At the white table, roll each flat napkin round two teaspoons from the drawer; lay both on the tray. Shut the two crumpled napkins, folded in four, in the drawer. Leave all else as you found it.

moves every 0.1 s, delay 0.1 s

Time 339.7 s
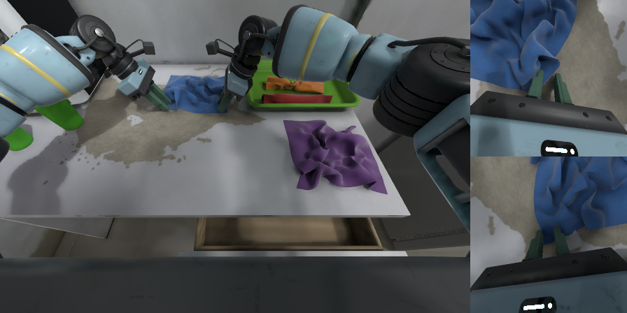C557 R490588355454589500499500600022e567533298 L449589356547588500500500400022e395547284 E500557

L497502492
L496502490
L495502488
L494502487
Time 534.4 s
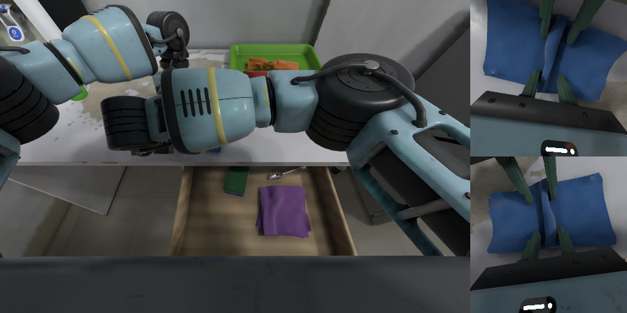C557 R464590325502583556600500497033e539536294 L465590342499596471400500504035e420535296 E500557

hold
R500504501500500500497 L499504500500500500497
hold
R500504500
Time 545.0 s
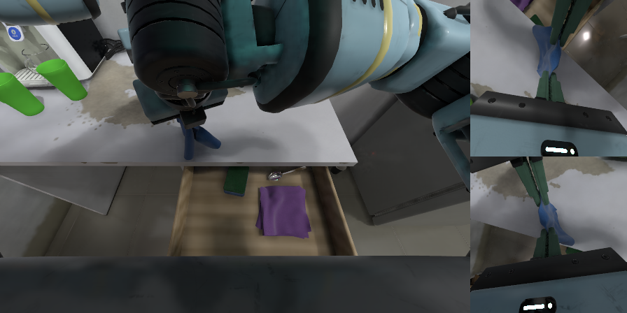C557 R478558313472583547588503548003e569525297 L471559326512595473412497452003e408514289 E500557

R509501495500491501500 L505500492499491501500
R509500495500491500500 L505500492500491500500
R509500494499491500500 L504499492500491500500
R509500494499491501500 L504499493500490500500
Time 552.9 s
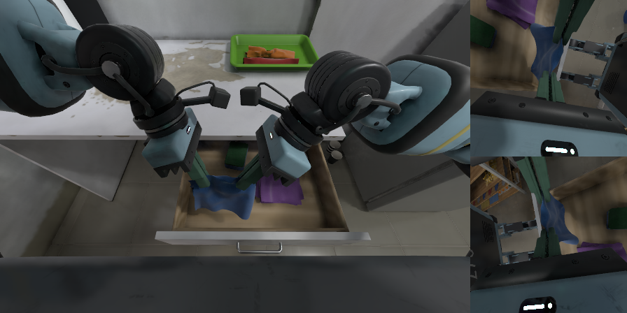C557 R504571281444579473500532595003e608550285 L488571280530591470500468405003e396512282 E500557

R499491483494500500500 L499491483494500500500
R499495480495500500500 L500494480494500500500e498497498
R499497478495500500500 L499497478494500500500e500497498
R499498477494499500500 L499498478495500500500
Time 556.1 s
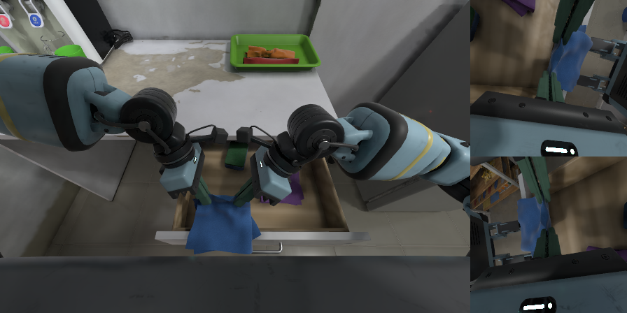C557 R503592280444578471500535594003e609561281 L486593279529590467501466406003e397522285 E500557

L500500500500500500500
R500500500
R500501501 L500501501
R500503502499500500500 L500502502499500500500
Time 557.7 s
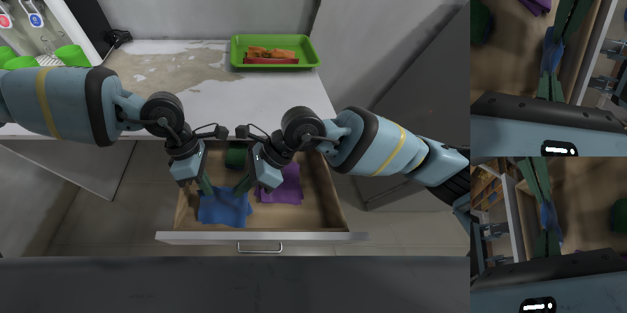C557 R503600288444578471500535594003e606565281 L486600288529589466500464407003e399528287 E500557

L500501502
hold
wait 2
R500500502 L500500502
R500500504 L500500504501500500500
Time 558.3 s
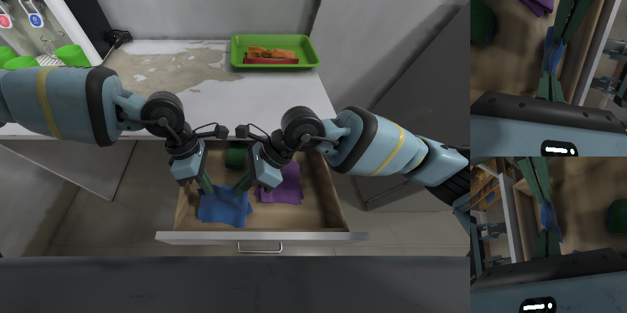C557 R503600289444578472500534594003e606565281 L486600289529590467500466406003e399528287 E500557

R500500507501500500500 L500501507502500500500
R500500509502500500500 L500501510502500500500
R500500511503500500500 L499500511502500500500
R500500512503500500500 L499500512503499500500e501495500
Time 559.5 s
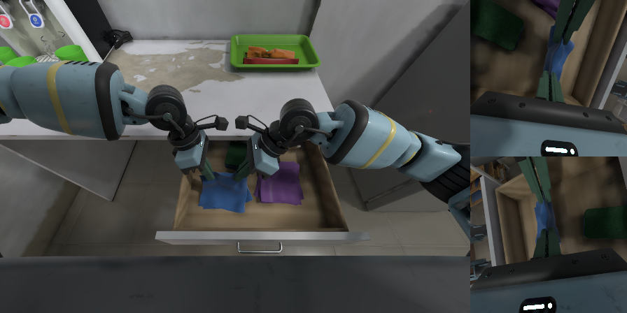C557 R503603300444581481500522597003e605565282 L486604300530593479500478402003e401527288 E500557

R500506504504500500500 L500506504504500500500
R501506505504500500500 L500506505505500500500
R501507505505500500500 L499507505504500500500
R500507504504500500500 L499507505504500500500
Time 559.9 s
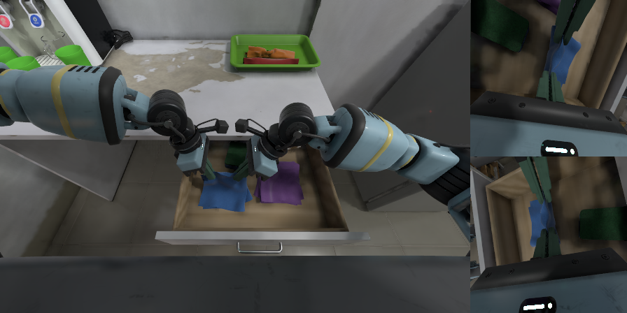C557 R503606302444582487500516599003e605566281 L486607302530594485500484401003e401528288 E500557

R500507504504500500500 L500507505504500500500
R500507504504500500500 L500507504504500500500
R500508505504500500500 L500507505505500500500
R500508505504500500500e501499500 L500508505505500500500
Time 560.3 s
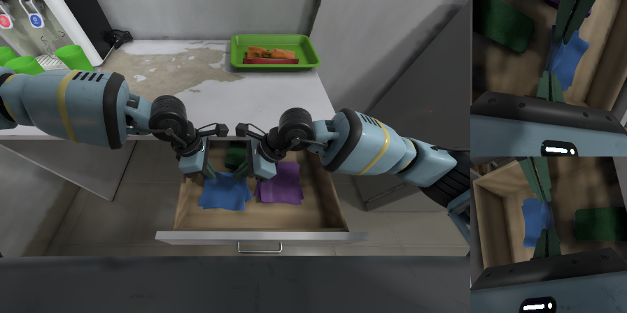C557 R503609304444583491499510600003e605567280 L486610304530595491500491400003e401529288 E500557

R500508505505500500500 L500509505504500500500
R500508505505500500500 L500509505504500500500
R500509504504500500500 L500508505504500500500e502499501
R500508505504500500500 L500508504504500500500
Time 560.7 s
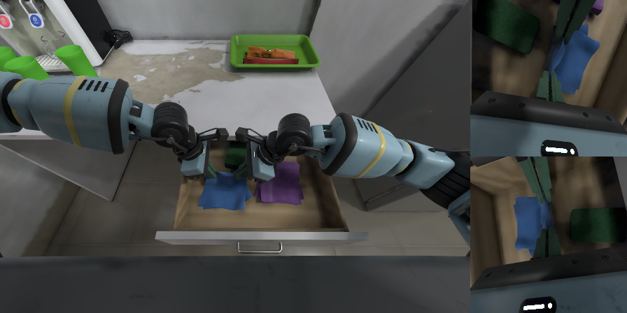C557 R503613306444583497499503600003e605567280 L486614306530595497500497400003e402529289 E500557

R500508504504500500500 L500508504504500501500
R500507503503500500500 L500507504503500500500
R500505503502500500500 L499505504503499500500
R500504502502500500500 L499504502
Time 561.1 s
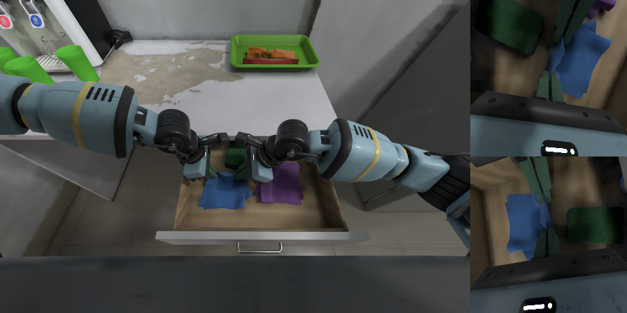C557 R503616308444583501499498600003e605569279 L486617308530595502500502400003e403530289 E500557

R500502501 L500502501501500500500
hold
hold
hold
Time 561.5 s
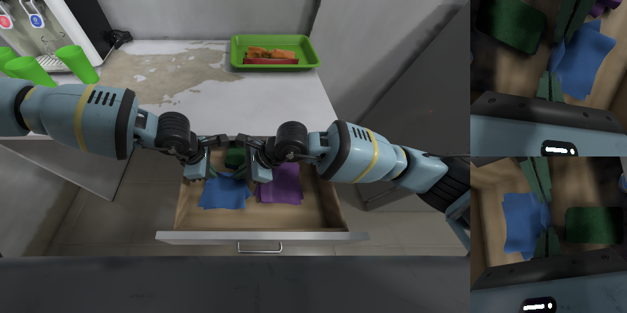C557 R503617309444583503499497600003e605569279 L486618309530595504500504400003e403531289 E500557

R500500500500500500521 L500500500500500500521
hold
hold
hold
hold
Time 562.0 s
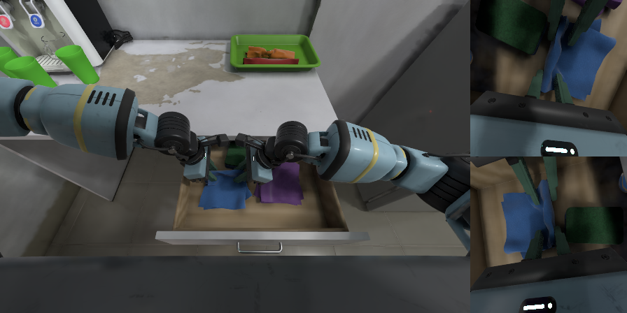C557 R503617309444583503499497600024e605569279 L486618309530595504500504400024e403531289 E500557

hold
R500498500e501503502 L500496500
R500495500 L500493500
R500491500 L500488500
R500487501 L501484500
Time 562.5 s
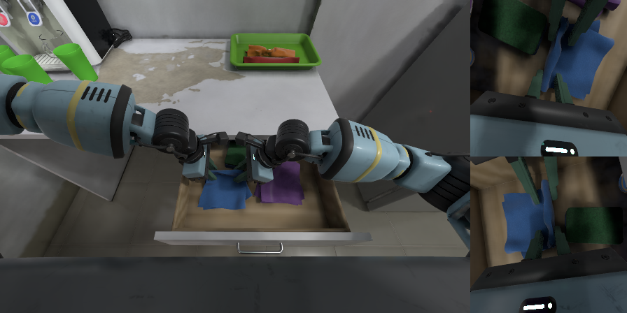C557 R503614308444583503499497600024e606567280 L486614308530595504500504400024e402528288 E500557

R500487500 L501482499
R500485500500501500497 L501482500500501500497
R500485499 L502486501500501498500
R502488498499500500497 L504491501501500496497
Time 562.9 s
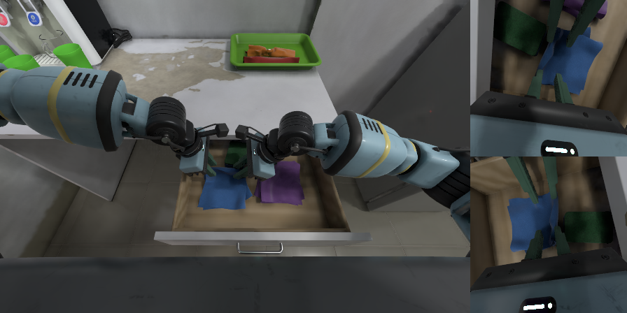C557 R503607308444583503500496600021e606565281 L487606308530595504500504400021e401525287 E500557

R505492495 L505496500502500494500
R508495492499500500497 L507498500502500493497
R511498490498500499500 L507498501501501493500
R511499489498500499497 L507498501502501493497
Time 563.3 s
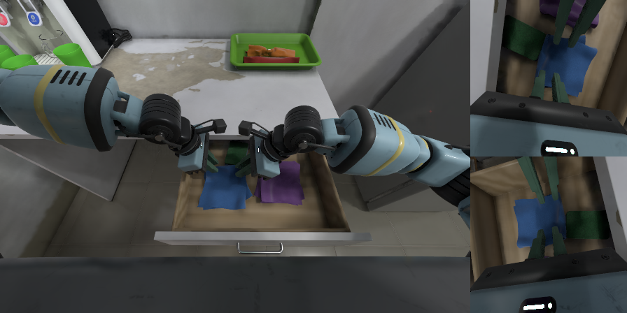C557 R506604305445583502500498600015e609563279 L489604309539592506500506400015e398527286 E500557

R510501489 L507499501502500493500
R509502488499500499497 L509500501502500493497
R508504488 L511503503503501493500e501506501
R507506488499500499497 L513505504503501494497
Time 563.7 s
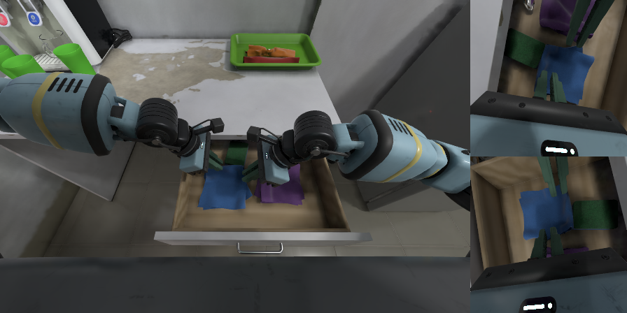C557 R510605300446584501500500600009e613563276 L493604309548587508500510400008e396530286 E500557

R506507488 L514505505502501494500
R504506490500500499497 L513504504502501494500
R503505492 L509503503502500496500
R503503494 L506502502501500497500
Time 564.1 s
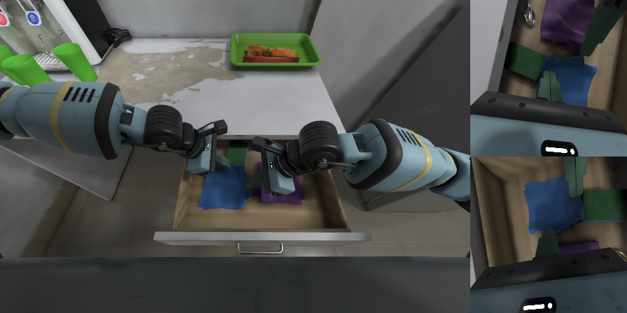C557 R512607295447585500500500600000e616564274 L498606311556582510500513401000e398533287 E500557

hold
R500501500
hold
hold
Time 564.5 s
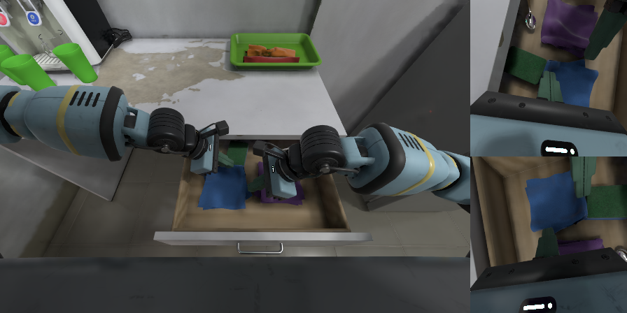C557 R513608294447585500501500600000e616565273 L500606311557581511500514401000e398534287 E500557

L500500500500498500540
L500499500500495501540
R500500500500500501500 L499498500499492502540
L498496501498489502540
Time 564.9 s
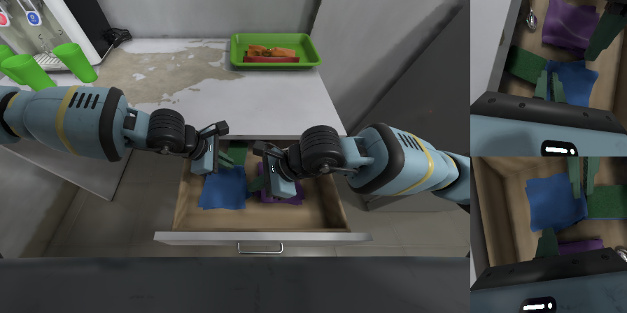C557 R513608294447585500500500600000e616565273 L499606311556582514505513401023e398533287 E500557

R501500500500500502500 L498496501497487502540
L497496501497486502536e502496501
R500500501501499502500 L497496500498486502500
R500500501 L497495500498486502500
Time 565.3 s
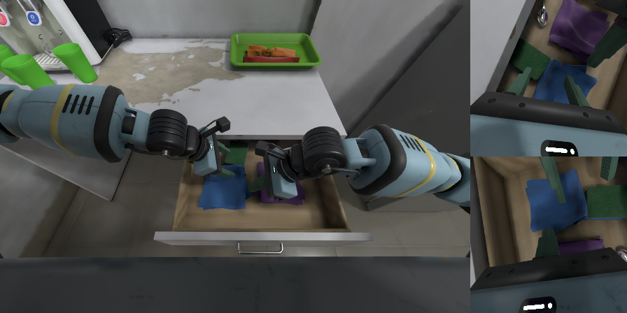C557 R513608294445583500500500600000e617565272 L498604312550584521524510403079e399533287 E500557

R501500501500500502500 L497496501497486502500
L497496501497485503500
R500500500500500502500 L498496500497486503500
R500500500 L498496500497486502500e506495503
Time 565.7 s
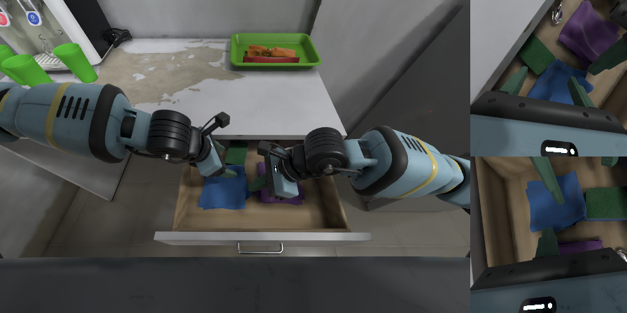C557 R513608295442582500500499600000e618565271 L497602312541587528545507411080e401533288 E500557

R501500500500500501500 L497496500498486502500
R500500501500500502500 L496496500498486503500
R500501501 L497498500498486502500
R500500501501500502500 L498499502499485500500
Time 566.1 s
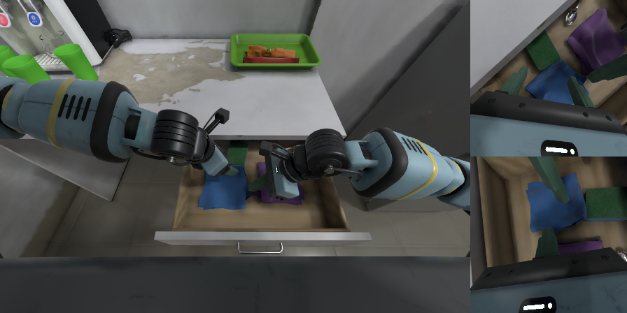C557 R513608295440580500500500600000e619566270 L495601312532589532563506422080e404532290 E500557

L498500502500485499500
R501500500500500501500 L498501502500486499500e506501503
R501501500500500502500e503498499 L498502502500486499500
L498501503500485499500
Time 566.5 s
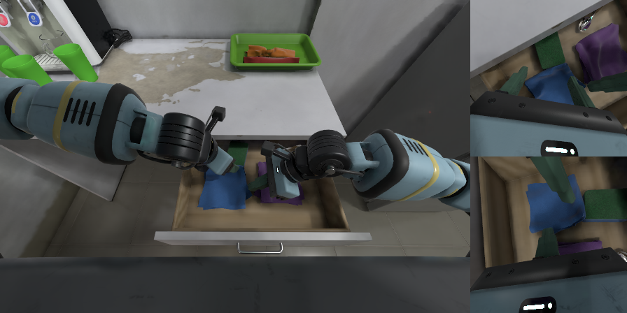C557 R513608295439579501500499600000e620566269 L494601313525589538579504439080e406533291 E500557

R500500501500500501500 L498501503500485499500
R499501501500500501500 L498502502500486499500
R500502501501500501500 L498501502500486499500
R500502500501500501500 L497501503501485499500
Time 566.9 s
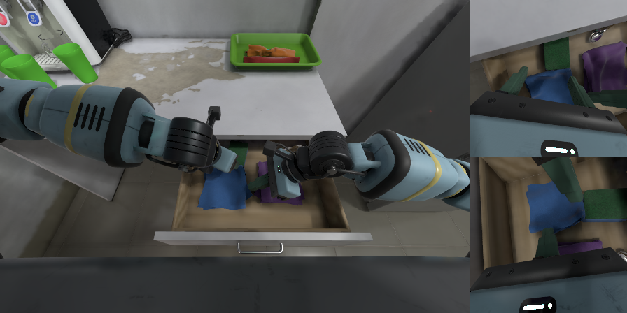C557 R513609296437578501500498600000e621566269 L494601314517589543591503458080e409535292 E500557

R500503500500500501500 L497501502501485499500e508502503
R499503500500500501500 L498502501500485499500
R499503500 L498501502500486499500
R499504501501500500500 L498503502500486499500
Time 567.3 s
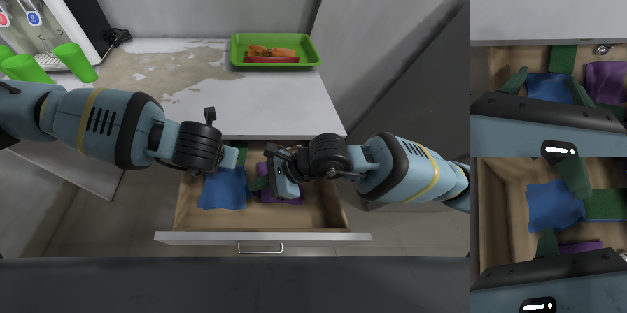C557 R513610296436577502500498600000e621566268 L492602315509588546598501480080e413537293 E500557

R499504501 L498510502501487499500
R499504500 L498517502502490499500
R499503500 L499518501503493500500
L499515500502496500500e507507501
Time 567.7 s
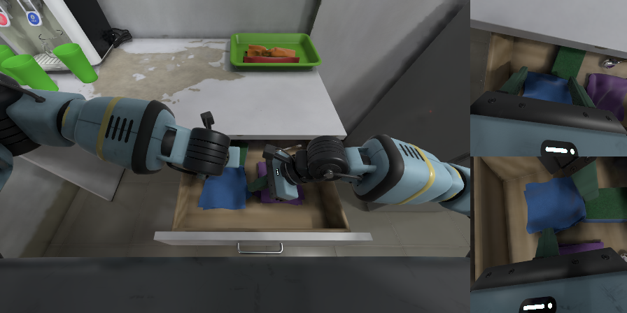C557 R513611296436577502500497600000e620567268 L492607316502587549600500497080e416542294 E500557

L500508500501498500500
hold
L500501500
hold
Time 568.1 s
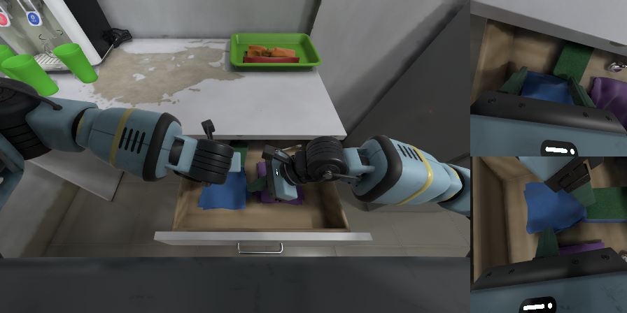C557 R513612296436577502500497600000e620567268 L492610316500587550600500500080e417543294 E500557

hold
hold
R500502500 L500501499
R500503500 L500502497
R500505500501500501500 L500504496
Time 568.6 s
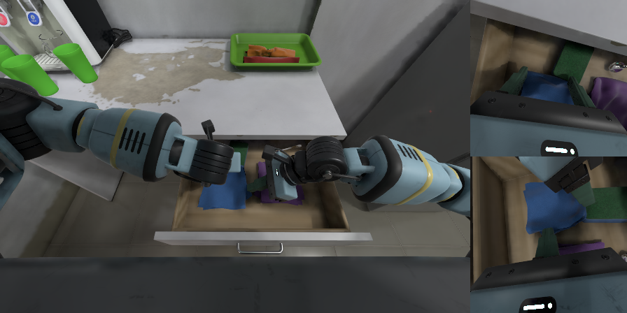C557 R513612296436577502500497600000e620568268 L492611315500587550600500500080e417543294 E500557

R499506500 L500506495
R499507500 L500509496
R499507500 L500510499
R500507500 L500510500
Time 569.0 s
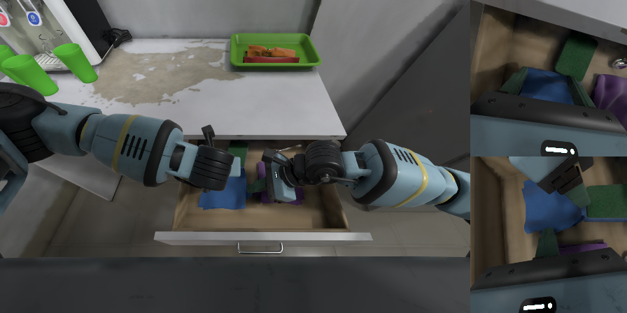C557 R512615296435576503500496600000e620569267 L492613314500586550600500500080e417546294 E500557

R500507500 L500512500
R500506500 L499512500
R500504500 L499512500
hold
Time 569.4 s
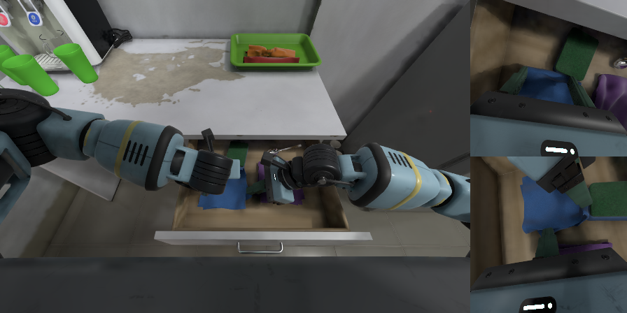C557 R512618296435576503500496600000e620570267 L492615314502586552600498500080e417547294 E500557

hold
hold
hold
hold
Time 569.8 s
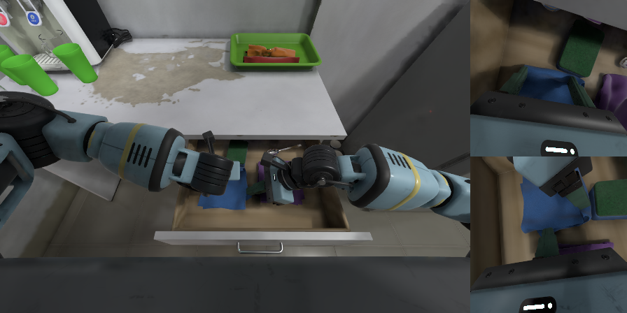C557 R512618296435576503500496600000e620570267 L492618314501586550600499500080e418548293 E500557

hold
R500501500 L500501500
R500502500
R500502500
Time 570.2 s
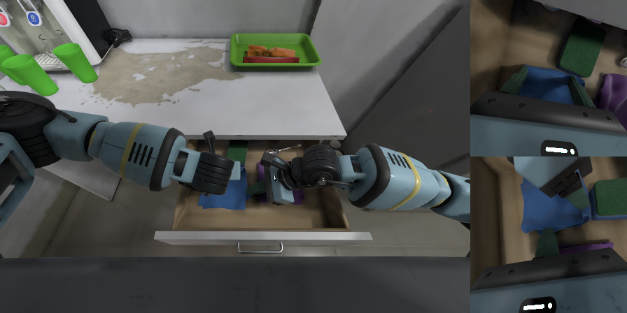C557 R512618296435576503500496600000e620571267 L492618314500587550600500500080e418548294 E500557

R500502500 L500501499
R500502500
R500502500 L500501500
L500501500
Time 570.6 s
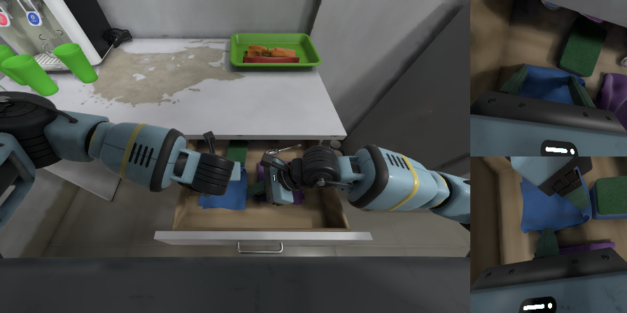C557 R512619296435576503500496600000e619571266 L492618314500587550600500500080e418548294 E500557

R500502500
L499502500
hold
R500502499
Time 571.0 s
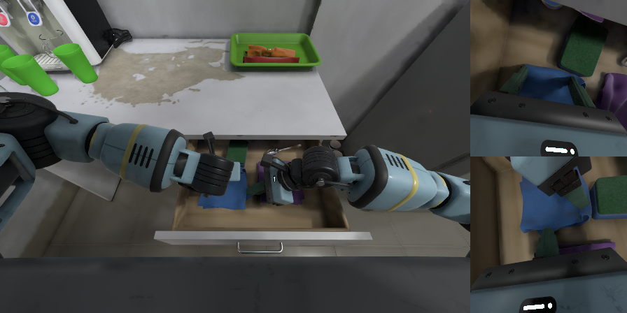C557 R512619296435576503500496600000e620571266 L491618314500587550600500500080e418549294 E500557

R500502497
R499502495
R499502494 L500501500
R499502492
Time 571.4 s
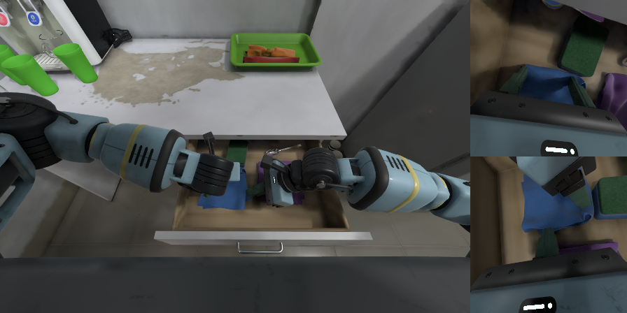C557 R512619294435576503500496600000e620571266 L491618314500587550600500500080e418549293 E500557

R499502491
R499502490 L500501500
R499502491 L500502500
R499502492
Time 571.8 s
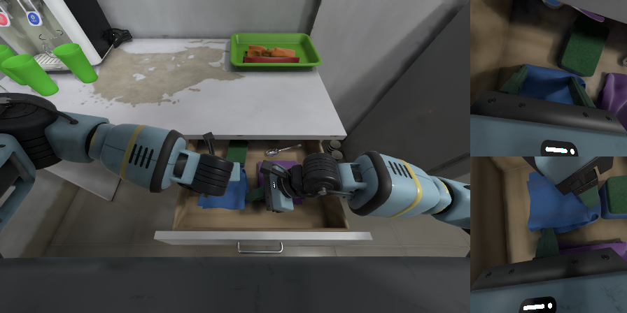C557 R511619291435576503500496600000e620572265 L491619314500587550600500500080e418549293 E500557

R499502493
R499502495
hold
R500502497
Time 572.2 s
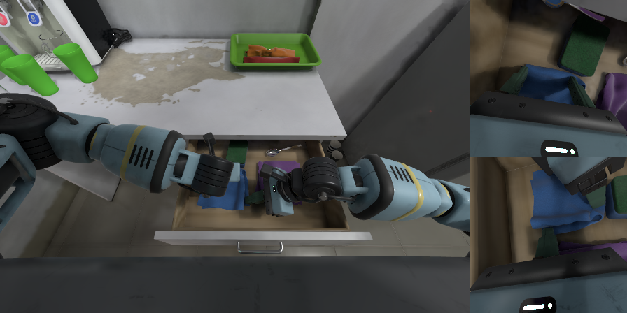C557 R511619289435576503500496600000e620573264 L491619314500587550600500500080e418549293 E500557

hold
hold
R500502499
R500500499 L500500501
R500495499 L500498500
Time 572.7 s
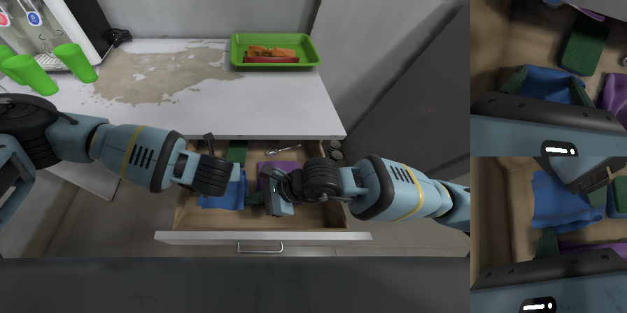C557 R511619289435576503500496600000e620573264 L491619314500587550600500500080e418549293 E500557

R501487500499500499500 L500494500
R502477501498500498500 L501489500499500500500
R504470502497500497540 L501484499
R509468503497499496500 L500480499499500501500
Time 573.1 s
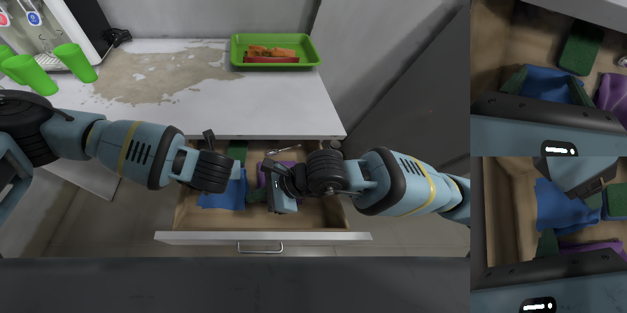C557 R512610289437578501500499600006e621568267 L492614313500587549600500500080e417546294 E500557

R515468504496499496500 L501478499498500501497
R522470505496500496500 L502477496497500500500e500483502
R527473507496500495500e513475498 L504477493496500500497
R528473508496500495500 L506478489495500500500
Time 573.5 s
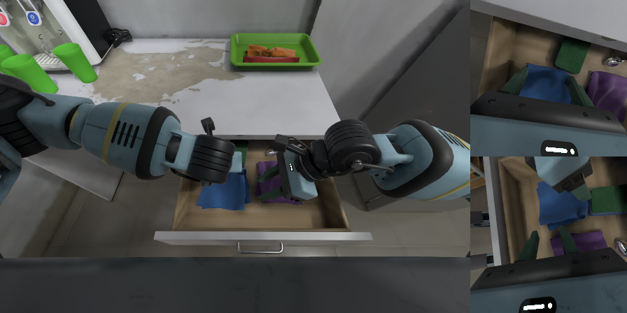C557 R521596291443582496500504600040e625558267 L492604311500589546600500500075e417539294 E500557

R528473508496500495500 L508480486494500500497
R528474507496499495500 L508481485494500500500
R529475508497499495500 L508481484493500500497
R532478508497499495500 L508481484493499500500
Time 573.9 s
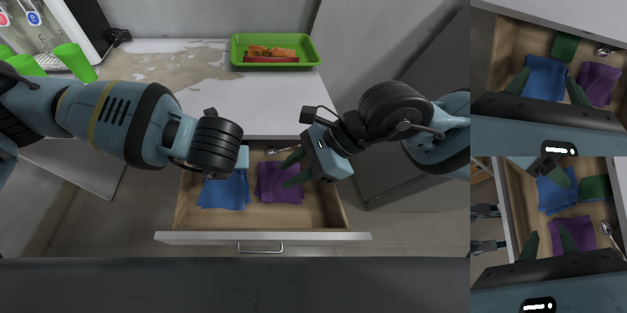C557 R534584294449586492500510600040e630550265 L496595305500593537600500500069e420535295 E500557

R534481508497500496500 L509481484494499500497
R535484507497500497500 L509482483494500500500
R535484507497499497500 L509486481493500500497
R536485508497499497500e510487487 L510491479494500500500
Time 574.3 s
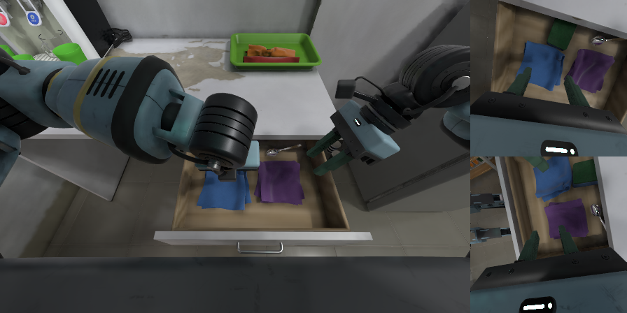C557 R550576298453588487499514599040e635545259 L500587297500596528600500500063e424532296 E500557

R536485508497500497500 L510496478495500500497
R536485507497500497500 L511499476495500500500
R535485507497499497500 L511500475495500500497
R532486507498499497500 L511500475495500500500e515499502
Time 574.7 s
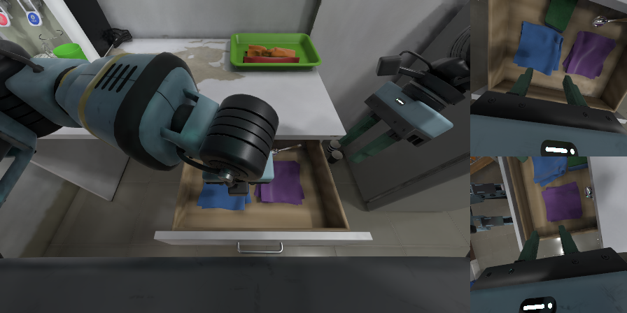C557 R566569301457589483499518598040e638541254 L504586286500598521600500500057e430533297 E500557

R528488506498500498500 L511500475495500500497
R520492504498500498500 L511499475495500500500
R513495502 L511499475495500500497
R506497501 L511500475495500500500
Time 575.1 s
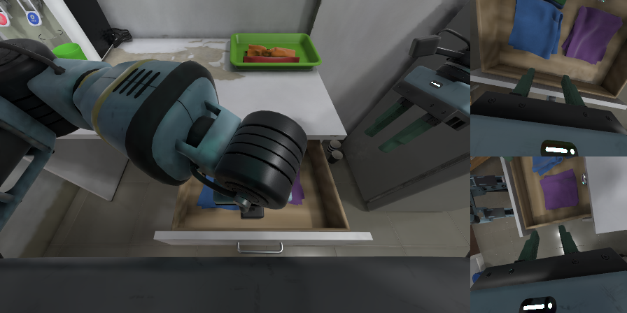C557 R575565302459589481499521598040e639539252 L509586275500599513600500500051e438533297 E500557

L510500475495500500497
L510502476496500500500
L510505477496500500497
L510509480497500500500
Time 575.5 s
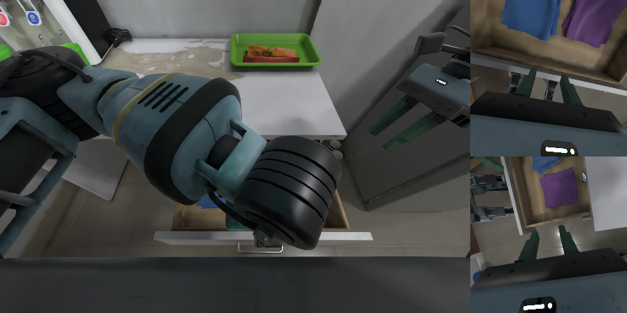C557 R576565303459589481500521598040e639539252 L514587264499600507600501500045e446535297 E500557

L509512483498500500497
L507512486498500500500
L506509489498500500497
L504507492
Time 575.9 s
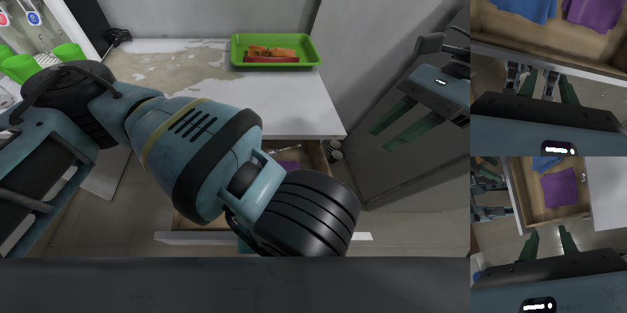C557 R575565303459589481500521598040e639539252 L517592258499600504600501500039e452539296 E500557

L502504495500500500497
L501502498
L500501500500500499497
hold
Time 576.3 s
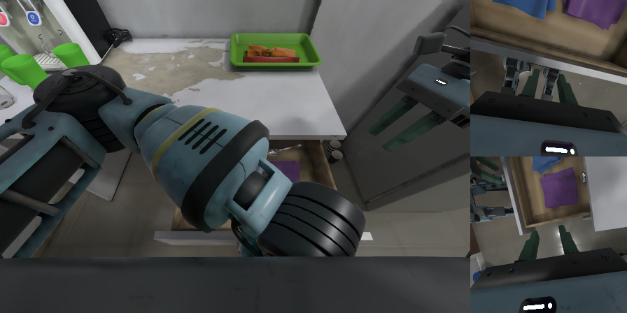C557 R575565303459589481500521598040e639539252 L518593257500600504600500500033e453540296 E500557

L500499500500500500497
L500500500
R500500500500500502500 L500501500
R499500500501501504500 L500503501
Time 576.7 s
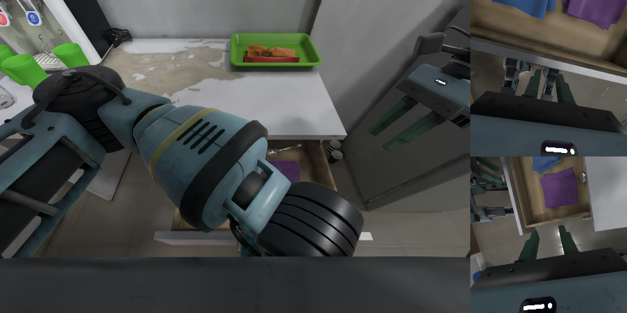C557 R575565303458589481499521598040e639539252 L518593257500600504600500500030e453540296 E500557

R498500500501502506500 L500505501
R498500500501502507500 L500506501501500500500
R498499501501502509500 L500507500
R498499500502502510500 L500508500
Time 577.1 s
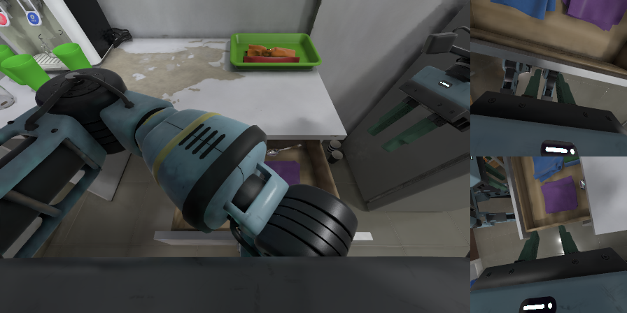C557 R575565303448584484500519598040e641540248 L518596257500600505600500500030e453541296 E500557

R497500500502502510500 L499508501501500500500
R497499500502502510500 L499508501
R498499500502502510500 L500508501
R498499500501501510500 L500508501501500500500
